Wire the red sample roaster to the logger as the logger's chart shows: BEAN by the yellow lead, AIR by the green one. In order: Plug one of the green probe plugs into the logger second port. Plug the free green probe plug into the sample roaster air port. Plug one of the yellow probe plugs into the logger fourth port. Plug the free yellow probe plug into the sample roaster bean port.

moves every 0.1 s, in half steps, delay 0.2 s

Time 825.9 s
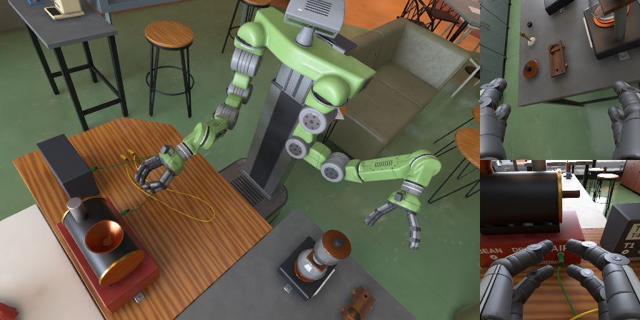C550 R458693372431537438433500574015t518485647i518515646m482516646r482484646e524702476 L663686342474570434450549571126t518574647i518426647m482426647r482574647e638696417

R500484502e500484500 L500484502
hold
hold
hold
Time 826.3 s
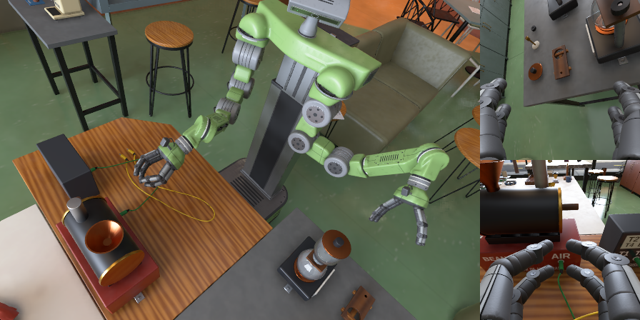C550 R458688372431537438433500574015t518485647i518515646m482516646r482484646e524698476 L663680342474570434450549572126t518574647i518426647m482426647r482574647e638691417

hold
B500497500
B501490500
B502478500
B503466500
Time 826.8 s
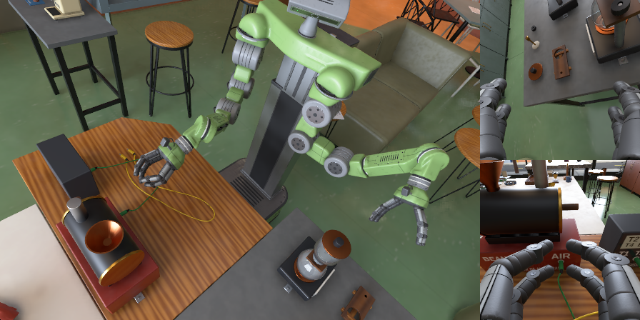C550 R458688372431537438433500574015t518485647i518515646m482516646r482484646e524698476 L663680342474570434450549572126t518574647i518426647m482426647r482574647e638691417

B504455500
B504446500
B505440500
B505436500
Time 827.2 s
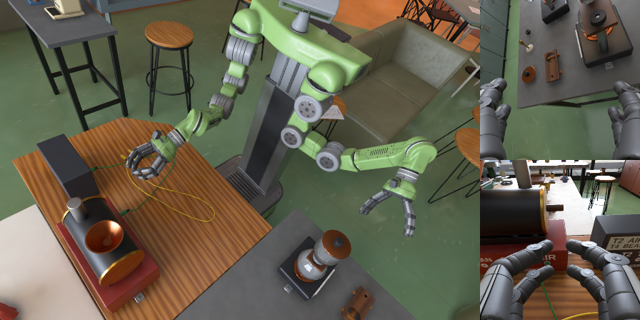C550 R446688383431537438433500574015t518485647i518515646m482516646r482484646e510698489 L652680353474570434450549572126t518574647i518426647m482426647r482574647e623691430

B506433500
B506432500
B506435500
B505439500
